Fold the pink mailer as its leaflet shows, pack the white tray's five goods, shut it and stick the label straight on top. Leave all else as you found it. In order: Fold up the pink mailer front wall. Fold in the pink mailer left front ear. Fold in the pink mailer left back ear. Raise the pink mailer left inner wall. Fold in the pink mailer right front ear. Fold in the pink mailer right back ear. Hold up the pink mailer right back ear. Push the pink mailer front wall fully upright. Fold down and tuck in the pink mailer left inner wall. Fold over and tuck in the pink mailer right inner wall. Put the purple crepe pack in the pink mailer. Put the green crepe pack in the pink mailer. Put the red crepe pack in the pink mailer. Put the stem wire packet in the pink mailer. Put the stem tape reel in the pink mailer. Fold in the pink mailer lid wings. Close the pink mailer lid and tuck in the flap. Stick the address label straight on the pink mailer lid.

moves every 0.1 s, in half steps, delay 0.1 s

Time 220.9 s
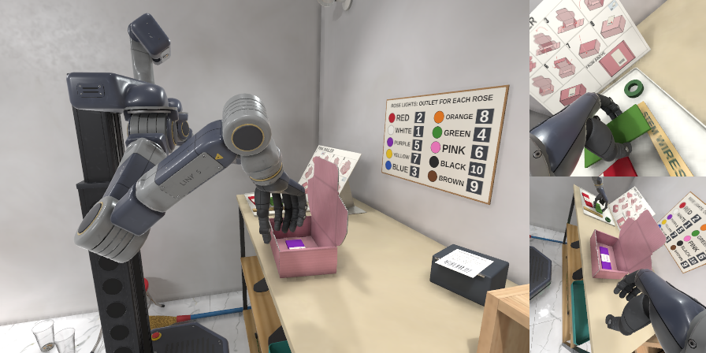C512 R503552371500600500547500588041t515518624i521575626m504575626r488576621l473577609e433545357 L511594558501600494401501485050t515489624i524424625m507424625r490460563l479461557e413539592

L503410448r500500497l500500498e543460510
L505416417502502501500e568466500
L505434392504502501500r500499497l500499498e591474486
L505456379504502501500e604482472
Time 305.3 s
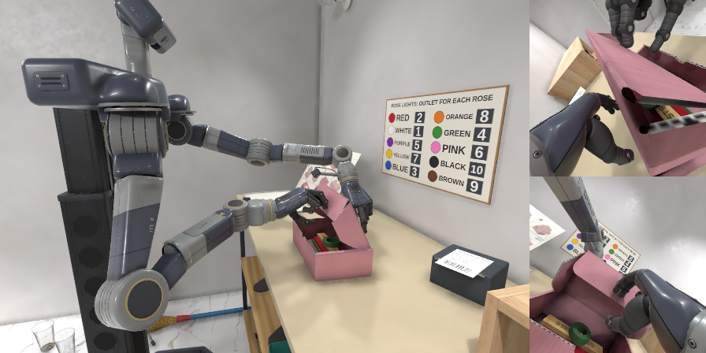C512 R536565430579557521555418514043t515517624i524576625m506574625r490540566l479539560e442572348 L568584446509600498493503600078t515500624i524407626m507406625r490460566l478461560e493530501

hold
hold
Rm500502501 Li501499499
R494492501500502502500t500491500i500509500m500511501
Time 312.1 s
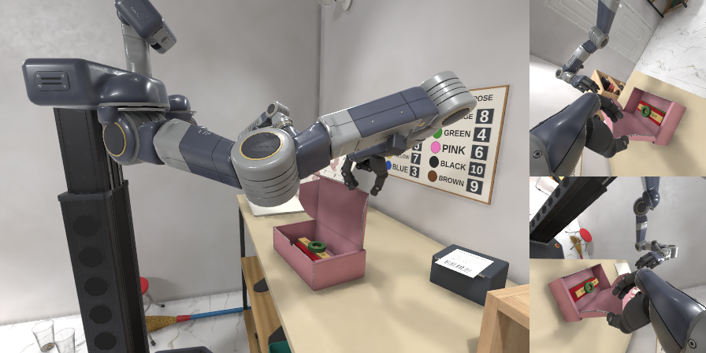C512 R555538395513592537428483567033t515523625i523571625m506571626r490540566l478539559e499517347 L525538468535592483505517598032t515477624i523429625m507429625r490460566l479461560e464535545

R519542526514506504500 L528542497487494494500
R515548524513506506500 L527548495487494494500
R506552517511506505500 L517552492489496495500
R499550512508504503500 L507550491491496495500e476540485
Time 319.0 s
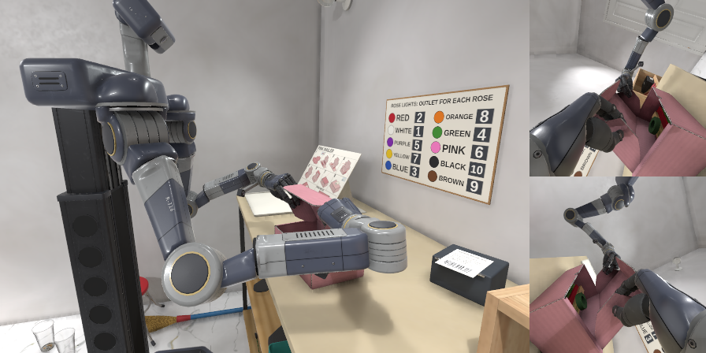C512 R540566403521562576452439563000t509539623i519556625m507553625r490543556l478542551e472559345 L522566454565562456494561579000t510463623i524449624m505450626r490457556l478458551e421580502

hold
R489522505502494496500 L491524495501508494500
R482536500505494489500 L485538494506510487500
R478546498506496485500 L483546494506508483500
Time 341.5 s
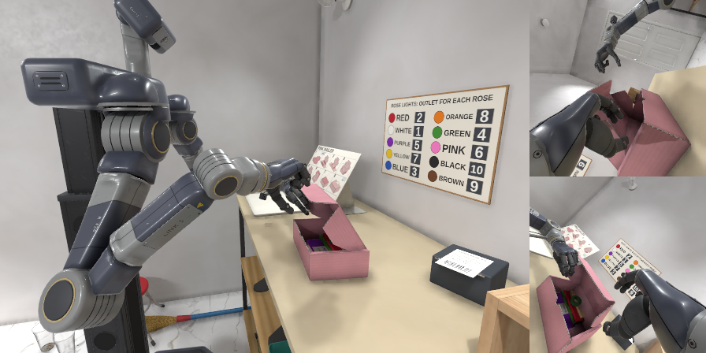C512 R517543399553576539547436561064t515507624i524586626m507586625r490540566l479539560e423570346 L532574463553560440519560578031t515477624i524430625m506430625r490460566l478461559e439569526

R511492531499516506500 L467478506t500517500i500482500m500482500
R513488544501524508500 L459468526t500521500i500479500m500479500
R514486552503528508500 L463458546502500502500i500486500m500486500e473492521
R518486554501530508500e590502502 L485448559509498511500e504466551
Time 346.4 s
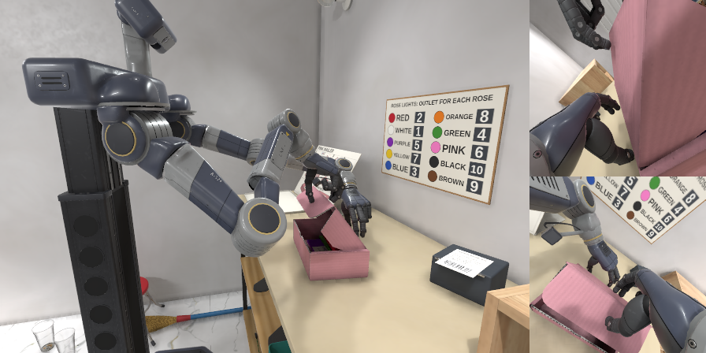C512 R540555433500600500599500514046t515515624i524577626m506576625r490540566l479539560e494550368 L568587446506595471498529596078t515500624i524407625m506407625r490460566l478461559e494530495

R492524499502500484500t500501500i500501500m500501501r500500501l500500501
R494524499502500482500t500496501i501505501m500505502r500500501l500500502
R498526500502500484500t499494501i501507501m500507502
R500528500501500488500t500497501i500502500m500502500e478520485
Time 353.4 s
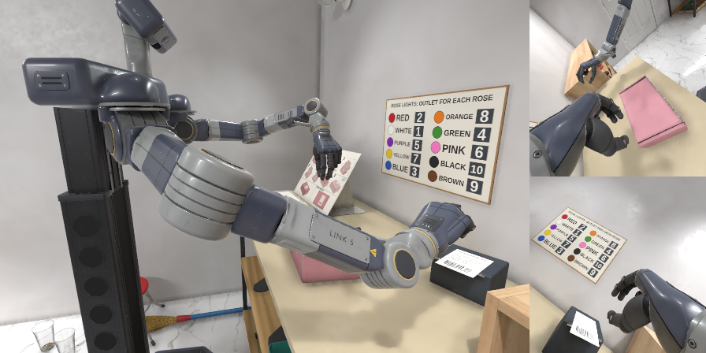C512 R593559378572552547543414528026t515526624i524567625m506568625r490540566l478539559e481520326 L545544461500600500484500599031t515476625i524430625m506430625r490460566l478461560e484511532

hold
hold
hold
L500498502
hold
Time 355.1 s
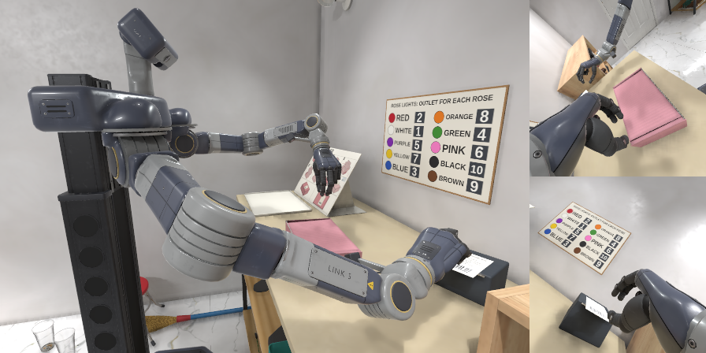C512 R593573378572552547543414528026t515526624i524567625m506568625r490540566l478539559e481533327 L546558462500600500484500599031t515476625i524430625m506430625r490460566l478461560e484524532

R496536502e504540502 L498538500e502540498
R498534502e504538502 L498536502e502540496
R498522502e502530500 L498522502e502530496
R498506502e502514500
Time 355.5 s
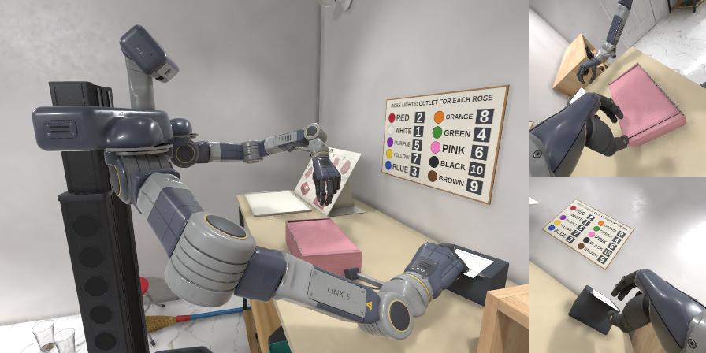C512 R593581378572552547543414528026t515526624i524567625m506568625r490540566l478539559e481541327 L545566462500600500484500599031t515476625i524430625m506430625r490460566l478461560e484533532

Re506502503
hold
hold
hold
R515506512
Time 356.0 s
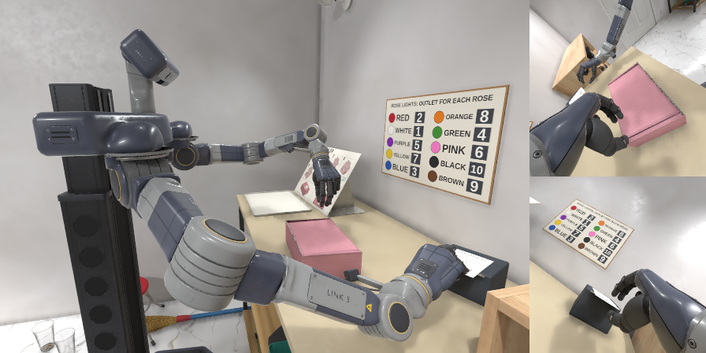C512 R593581378572552547543414528026t515526624i524567625m506568625r490540566l478539559e481543326 L545566462500600500484500599031t515476625i524430625m506430625r490460566l478461560e484534532

R530512521
R539510527
R541506527
R535502526
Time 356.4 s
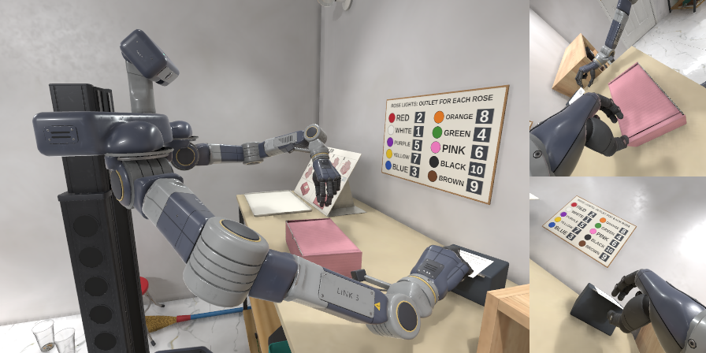C512 R599583382572552547543414528026t515526624i524567625m506568625r490540566l478539559e486545332 L546566462500600500484500599031t515476625i524430625m506430625r490460566l478461560e484534532

R528498521
R515496512
hold
hold
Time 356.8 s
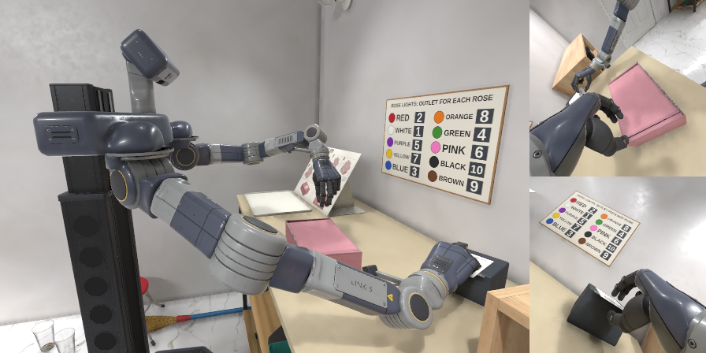C512 R605583386572552547543414528026t515526624i524567625m506568625r490540566l478539559e492546338 L546566462500600500484500599031t515476625i524430625m506430625r490460566l478461560e484534532

hold
Rt500504500i500496500m500495500 L498500498
L500500496
R496488500i500495500m500495500 L500500496
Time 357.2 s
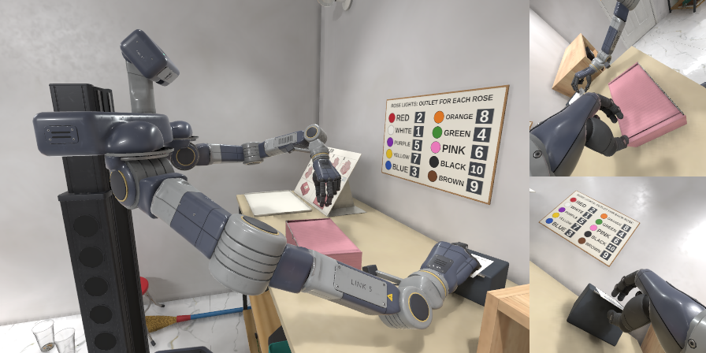C512 R606583386572552547543414528024t515527624i524566625m506567625r490540566l478539559e492546338 L545566461500600500484500599031t515476625i524430625m506430625r490460566l478461560e484534532

R494476497t500503500i500495500m500495500 L500498496500498500500
R490466497i500495500m500495500 L501498494
R488462497t500503501i500495500m500495500e494472485 L501500494
R483454490500498498500t500503501i500495500m500495500 L500500496
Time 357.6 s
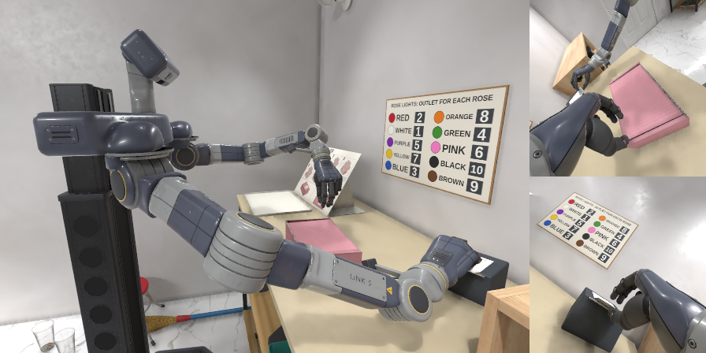C512 R604578385572552547543414528012t515531624i524559625m506559625r490540566l478539559e490544336 L546567460500600500483500599031t515476625i524430625m506430625r490460566l478461560e485534531

R477446487500498496500t500504500i500495500m500495500 L500498496
R477432491505500491500t500506500i500495500m500495500 L500498496
R476424499510502485500t500506500i500495500m500496500 L500498496
R448442512510510485500t500505500e454526465 L500500496
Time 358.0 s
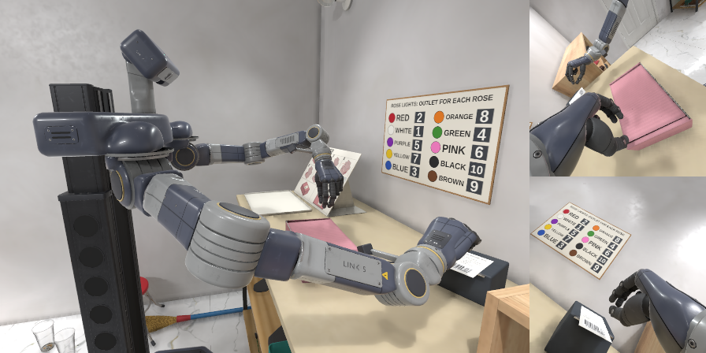C512 R601565383574547548539412526001t515537625i524553626m506553626r490540566l478539559e486538330 L547567459500600500483500599031t515476625i524430625m506430625r490460566l478461560e486534530

R417468525507516489500t500506500e421562455 L500500496
R398486531505520491500t500505499i499497499m500497499r500500499e403608469 L498498496500498500500
R394494530503520492500t500508497i498496498m500496498r500500497l501501498e396642498 L498498496
R404496529501516494500t500504498i499498499m500498499l501500497e402644529 L500500496
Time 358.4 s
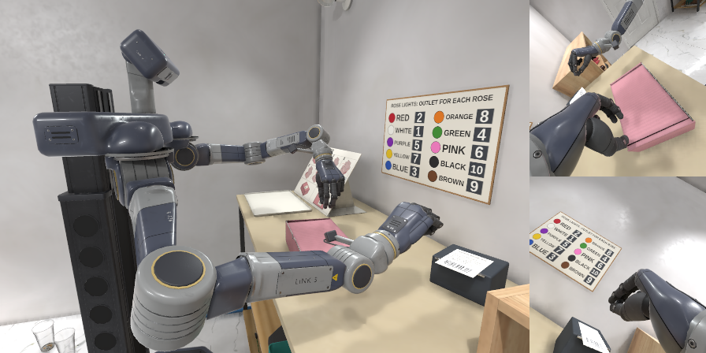C512 R586559387582539542535408517000t515541625i524551626m506551626r490540566l478539559e470551322 L547567458500600500482500598031t515476625i524430625m506430625r490460566l478461560e486534529

R418496527498514496500r500500497l500500497e416624549 L500500498
R422498527500514496500i500498499m500498499r500501498l500501498e428592548 L500500498
R418498529500516496500r500501498e436554529 L500500498
R412498528498516496500e443522510 L500498498
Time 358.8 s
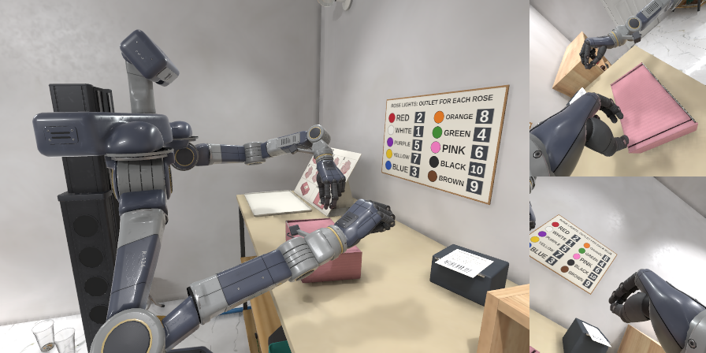C512 R567559392588536532534407512000t515541624i524550625m506550625r490540562l479539556e449579330 L548567457499600500482500598031t515476625i524430625m506430625r490460566l478461560e487534528

R404500529498518496500l500500499 L498498498498498498500
R398502531500520496500r500500499 L500498496
R403506541500520496500e463506506 L500500498
R409510554501518494500t500504499e505490491 L500500496
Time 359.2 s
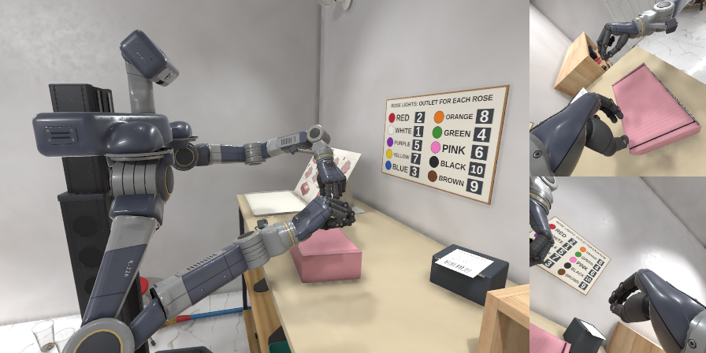C512 R544558398593532518531405506000t515541624i524550625m507550625r490541561l478540555e435584333 L548567456500600499481501598031t515476625i524430625m506430625r490460566l478461560e487534528

R430516569501512492500e531506508 L500500496
R452520583499508492500e537538544 L500500496
R471524593499504492500 L500500496
R481524594499500490500 L500498496
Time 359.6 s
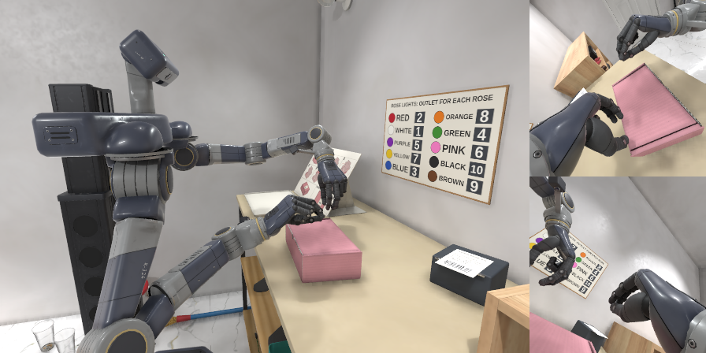C512 R531561413596526510526404502000t515541624i524550625m507550625r490541561l478540555e439587337 L549567455500600500481500598031t515476625i524430625m506430625r490460566l478461560e487534527

R487520579499500490500 L500498496
R492514555501500494500 L500498496
R495508530 L500498496500498500500
R497502512500498498500 L498498498
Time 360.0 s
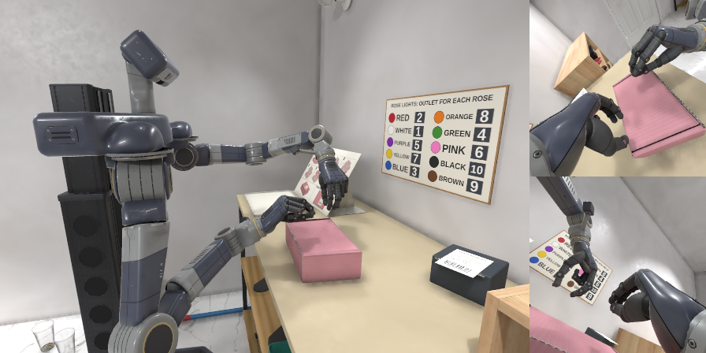C512 R530565428597521509521402502000t515541624i524550625m507550625r490541561l478540555e442596352 L550567454500600499481501598031t515476625i524430625m506430625r490460566l478461560e488534526

hold
R498500500
R498500498
R500496482500500502500t500501499i500501500m500501499r500500501l501500501
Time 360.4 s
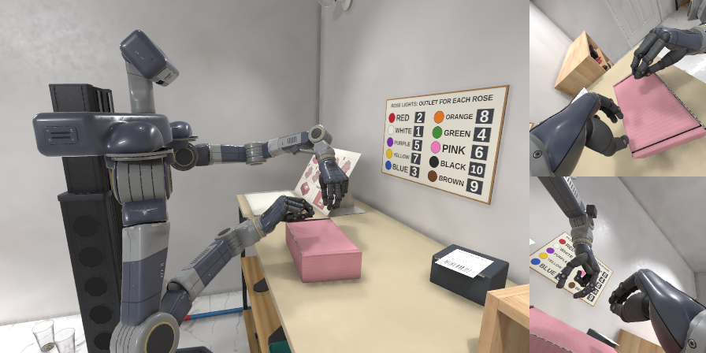C512 R529565429597520510520402502000t515541624i524550625m507550625r490541561l478540555e442597353 L550567454500600499480501598031t515476625i524430625m506430625r490460566l478461560e488534526

R503492460500500504500t500494500i500508501m500509500r500500502l501499502
R506486432499500508500t500487500i500514501m501515500r500498503l500499504
R509482406499500510500t500486500i500515500m500515500r500499503l500499504
R524484392499498512500m499509500l500500502
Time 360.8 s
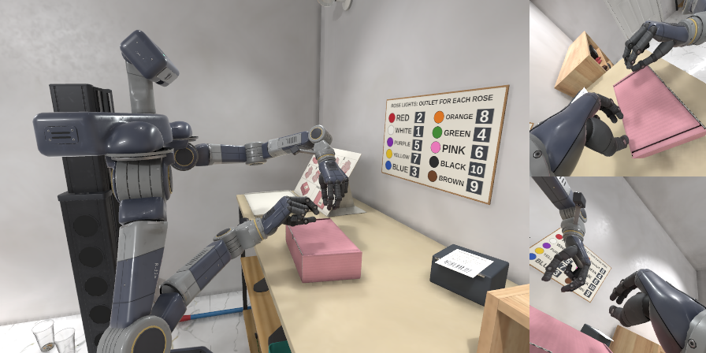C512 R530564421597524510524403503007t515536624i524558626m507559625r490540563l479539557e442592345 L550567454500600499480501598031t515476625i524430625m506430625r490460566l478461560e488534526

R542490392498492514500r500500502
R567500407496484514500r500501502
R589510424495478511500l500500501
R598516437497476510500
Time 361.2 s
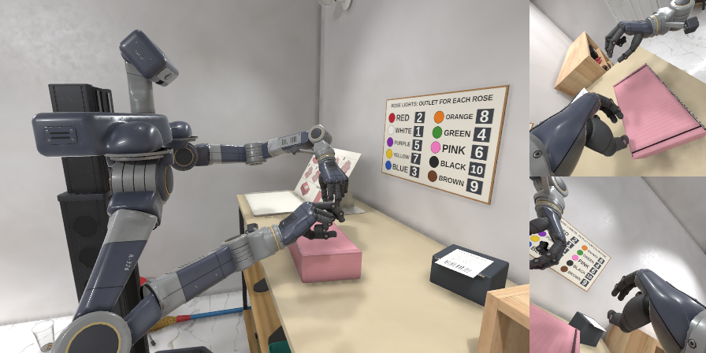C512 R543563397592534518534406508026t515527624i524567625m506567625r490540566l478539559e437577326 L549567454500600499480501598031t515476625i524430625m506430625r490460566l478461560e488534526

R597516447497476510500
R592518452497478510500e566436471
R588518454497478510500e584402465
R588516456497478510500e597380475
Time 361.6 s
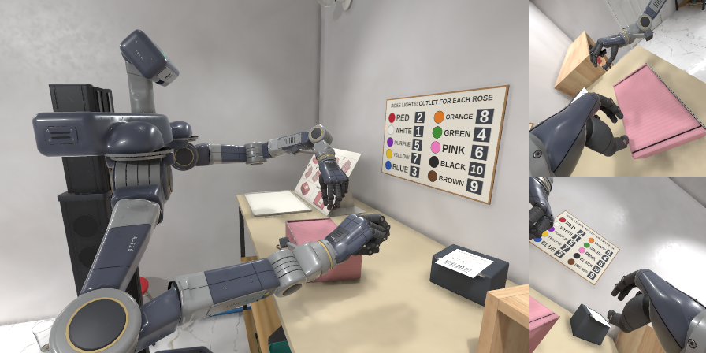C512 R563567386585542532539409516026t515526624i524567625m506567625r490540567l478539560e446564319 L550567454500600500481500598031t515476625i524430625m506430625r490460566l478461560e488534526

R592520456497478510500e613376499
R600522455497476510500e624392528
R590532472497480508500e609442547
R571548498499488506500e586498554
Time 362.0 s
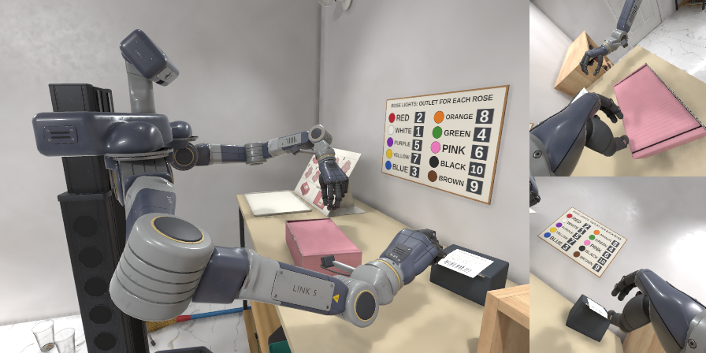C512 R584572376575549545541413526026t515526624i524568625m506567625r490540567l478539560e469538318 L550567454500600500480500598031t515476625i524430625m506430625r490460566l478461560e488534526

R556554518500496504500e568530554
R549544528
R545528531498502502500
R541512531
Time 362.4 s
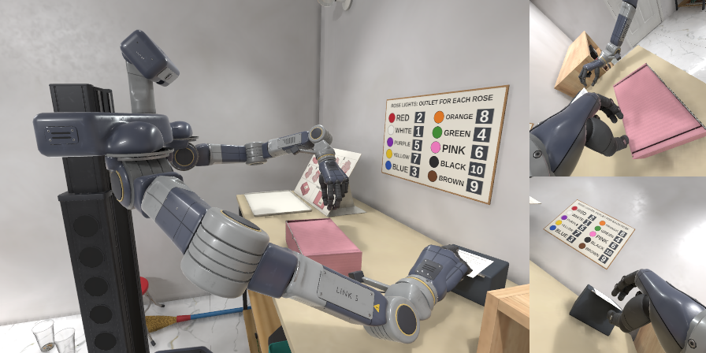C512 R597583380572551548542414528026t515526624i524568625m506567625r490540567l478539560e485541330 L550567454500600500481500598031t515476625i524430625m506430625r490460566l478461560e488534526

R537500526 L498500502
R532498524
R518498516500502500500
R505498507
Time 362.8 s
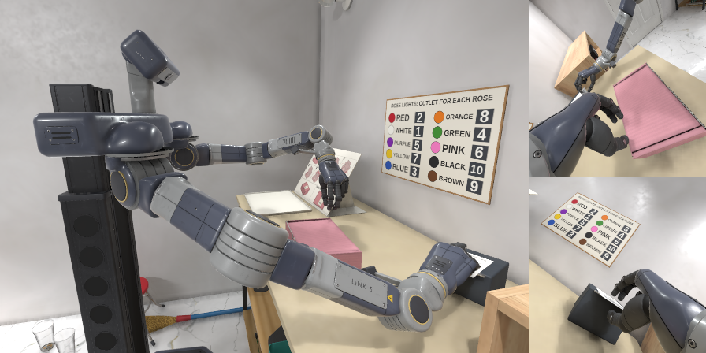C512 R605584386571552547543414529026t515526624i524568625m506567625r490540567l478539560e492544338 L550567454500600500480500598031t515476625i524430625m506430625r490460566l478461560e488534526

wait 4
R498498502
hold
hold
Rt500504500i500495500m500496500
hold
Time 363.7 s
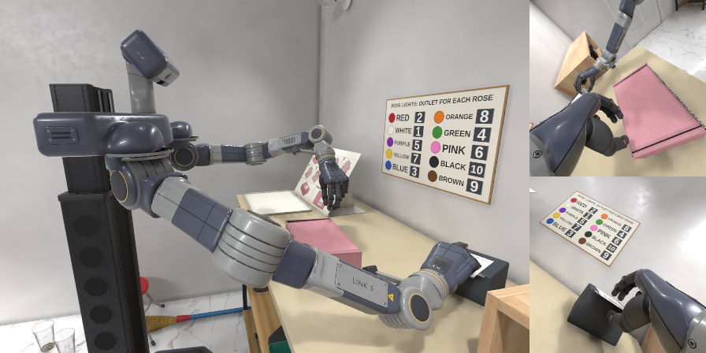C512 R605584386572552547543414528026t515526624i524568625m506567625r490540567l478539560e493544339 L550567454500600500480500598031t515476625i524430625m506430625r490460566l478461560e488534526

Ri500495500m500496500
Rt500503500i500495500m500496500
Rt500503500i500495500m500496500
Rt500503500i500495500m500496500
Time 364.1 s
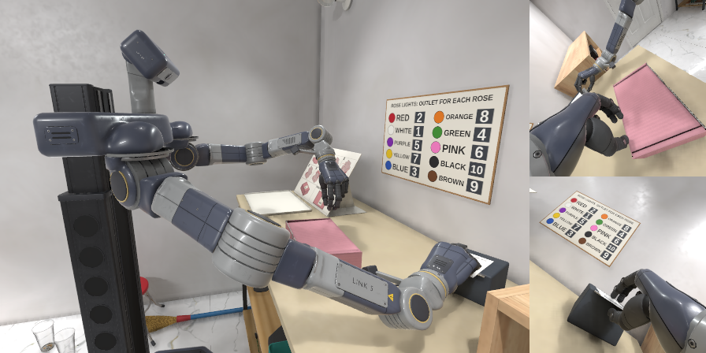C512 R605584386572552547543414528016t515531624i524561625m506562625r490540567l478539560e493544339 L550567454500600500481500598031t515476625i524430625m506430625r490460566l478461560e488534526

Rt500503500i500495500m500496500
Rt500503500i500495500m500496500
Rt500503500i499494500m500496500
Rt499503500i499500499m500496500
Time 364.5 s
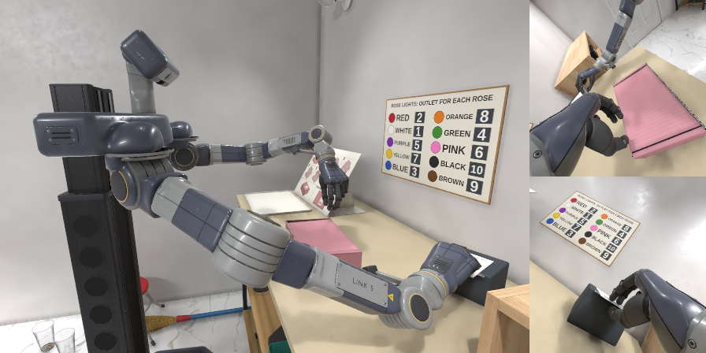C512 R605583386572551547543414528007t516534624i524556626m506557625r490540567l478539560e493544339 L550567454500600500481500598031t515476625i524430625m506430625r490460566l478461560e488534526

Rt499504500m500495500
R498500502i500501499m500495500
Rt500502499i500497500m500499499r500500499l501500499
Rt501506497i499494499m500497497r500500497l501500498
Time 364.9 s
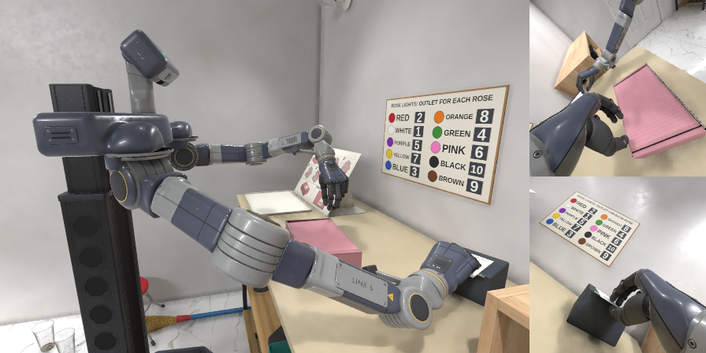C512 R605583386572551547543414528003t515537624i523555625m506555626r490540567l478539560e493544339 L550567454500600500481500598031t515476625i524430625m506430625r490460566l478461560e488534526

Rt501507497m500496497l501500497
Rr500500497
Rr500500497l501500497
Rr500500497
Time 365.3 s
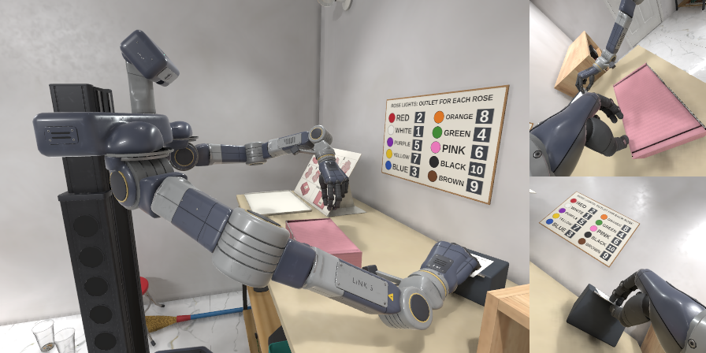C512 R605583386572551547543414528001t515538623i524554625m506555625r490540563l479539557e493544339 L550567454500600500480500598031t515476625i524430625m506430625r490460566l478461560e488534526

Rt500505499i499495498r500500497l500500498
R498498502r500500497l500500498
R496490502
R494482499r500501497l500501498
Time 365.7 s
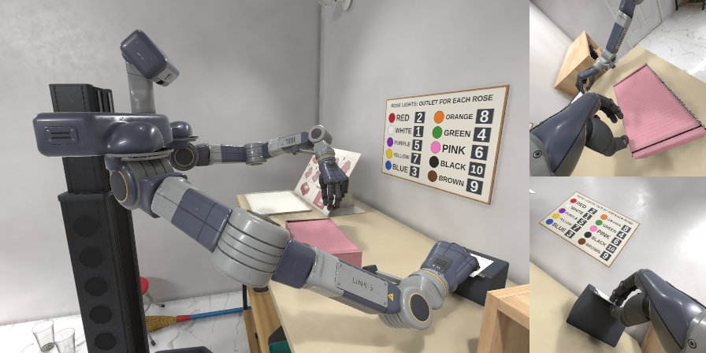C512 R605583386572551547543414528001t515538623i524553625m506554625r490540560l479539554e493544339 L550567454500600500481500598031t515476625i524430625m506430625r490460566l478461560e488534526

R492474499
R489468495t501505499l500501498
R483462492r499501499l500501499e490472483
R481456492l500501499e488468481
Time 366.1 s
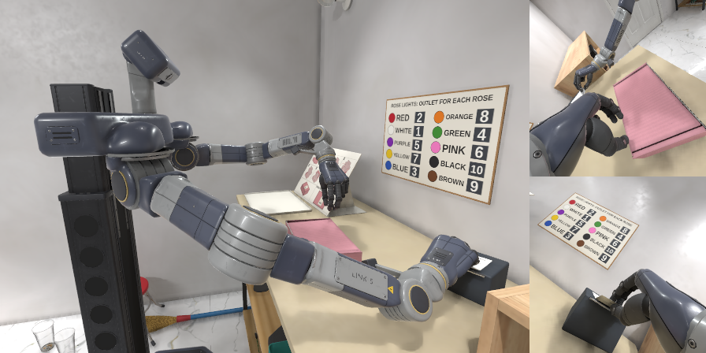C512 R605579386572552547543414528000t515540623i523551625m506552624r491541557l479540552e491541336 L550567454500600500481500598031t515476625i524430625m506430625r490460566l478461560e488534526

R483448490502500496500r499501499l500501499e486472480
R481438492507500491500t501505498r500501499e478482477
R470432501510502485500i500496499e471496473
R453436509510508483500e454514463
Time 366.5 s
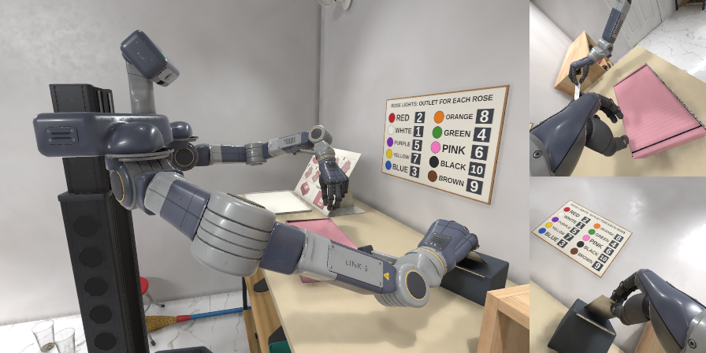C512 R601568383573548548541412526000t515540624i523551625m506553624r490542556l478542551e487535330 L550567454500600500480500598031t515476625i524430625m506430625r490460566l478461560e488534526

R425464520508514487500e431544454
R404488527503518492500
R396496532501520494500
R396498532501520494500e403626499
